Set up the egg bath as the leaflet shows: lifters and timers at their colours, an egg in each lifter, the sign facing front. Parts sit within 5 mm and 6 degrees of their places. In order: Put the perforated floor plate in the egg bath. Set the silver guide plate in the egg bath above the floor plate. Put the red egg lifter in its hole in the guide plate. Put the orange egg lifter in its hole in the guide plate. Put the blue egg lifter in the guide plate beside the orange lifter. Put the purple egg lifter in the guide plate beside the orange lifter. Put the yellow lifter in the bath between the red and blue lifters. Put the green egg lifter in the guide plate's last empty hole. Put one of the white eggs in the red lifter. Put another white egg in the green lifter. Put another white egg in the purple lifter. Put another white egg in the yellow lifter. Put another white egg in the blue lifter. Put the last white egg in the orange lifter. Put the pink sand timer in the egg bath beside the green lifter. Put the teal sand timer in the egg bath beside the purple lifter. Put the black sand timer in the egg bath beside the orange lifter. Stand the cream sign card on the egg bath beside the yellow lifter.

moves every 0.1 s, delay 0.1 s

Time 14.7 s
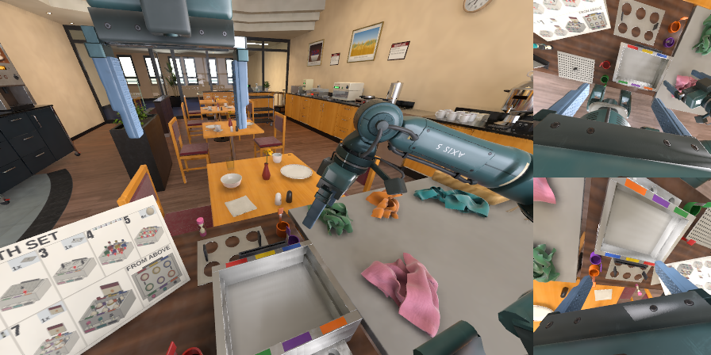C530 R530570329472596507436487424110e614541302 L479516306500600500594500533110e433478249

R487501503501519495500e485482513
R489501503502518496500e486481510
R492500503502516496500e488483508
R495500503503515497500e491485505
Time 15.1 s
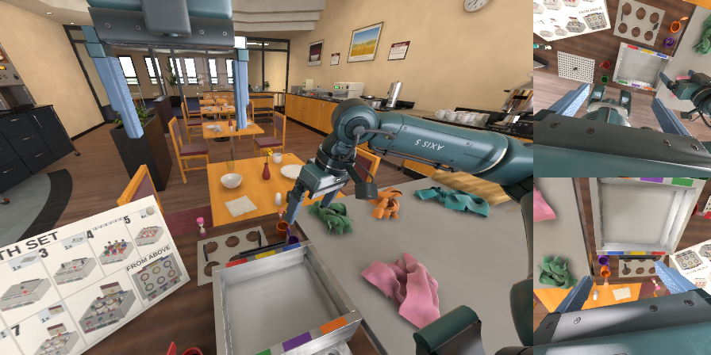C530 R525570330481597515417493444110e608534307 L479516306500600500594500533110e433478249

R496499503503513497500e492486504
R497499503503511498500e492487503
R497499503503510498500
R498500502502508499500e493491502
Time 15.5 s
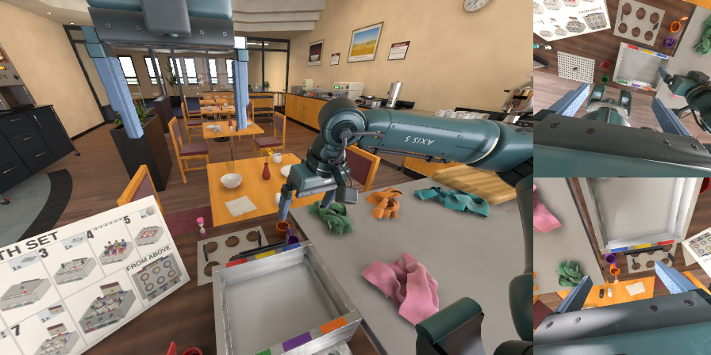C530 R523570332489597522408498460110e604528309 L479516306500600500594500533110e433478249

R499500502501505499500
R500499501501503499500
R500500500501502500500
R500500500
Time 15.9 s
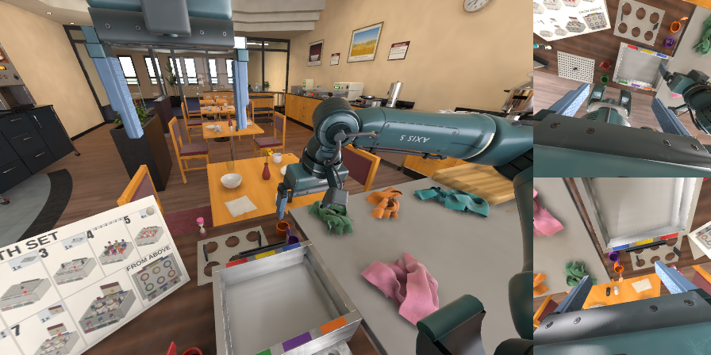C530 R523570332492597524405500467110e602525310 L479516306500600500594500533110e433478249

hold
hold
R502499499 L498502498500500500460
R514497494496500498500 L489511490498500499460
R527493488492500497500 L479522480495500498460
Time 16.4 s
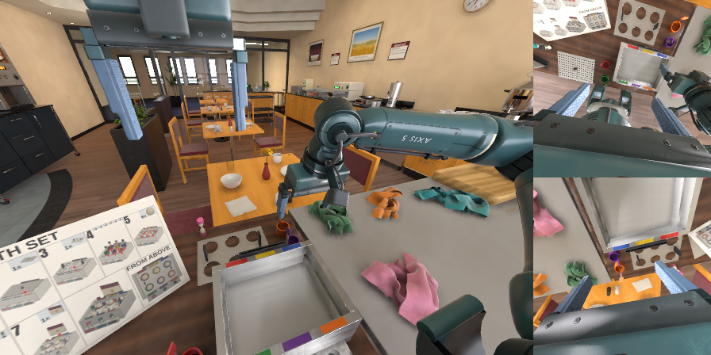C530 R524570332492597524405500468110e602525309 L478517305500600499594500533105e432478249

R539491484489500497500 L469532472493500498460e461504484
R547494481487499496500 L464538467492500497460e458507481
R545503481487499495500 L464541466491500497460e457512481
R537511484489500496500 L465542467491500497500e457518485
